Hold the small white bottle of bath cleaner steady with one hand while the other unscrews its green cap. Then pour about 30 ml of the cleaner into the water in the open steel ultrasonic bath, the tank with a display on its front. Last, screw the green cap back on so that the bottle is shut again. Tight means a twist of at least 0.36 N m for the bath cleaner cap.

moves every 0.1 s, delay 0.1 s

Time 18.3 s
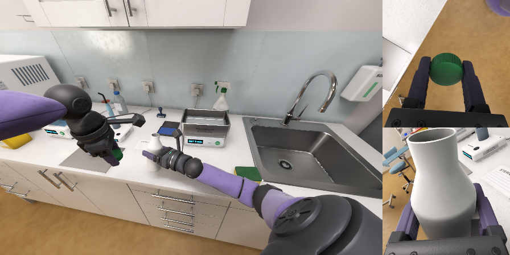C536 R462589337410500543541532585054e552586286 L448574310504599514531513406034e434518248

R526467528486500507500
R526468529486500507500
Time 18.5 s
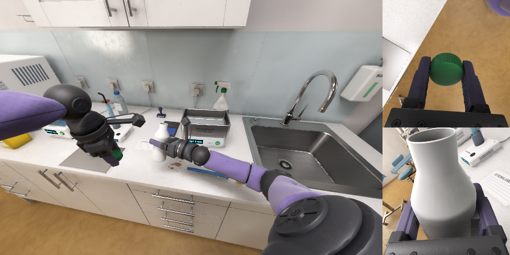C536 R468582344410500543538544581054e557579292 L447574309504599515531513406034e434518247

R527471529486500507500
R528475530486500508500
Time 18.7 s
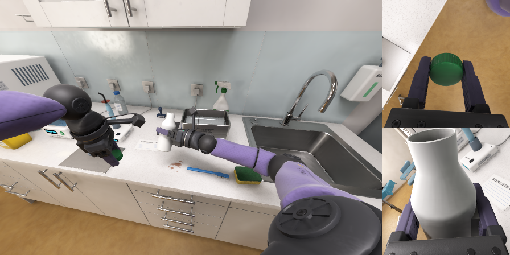C536 R473575351409500542536555576054e561570297 L447574309504599515531513406034e434518247

R528480530485500508500
R528486530484500507500
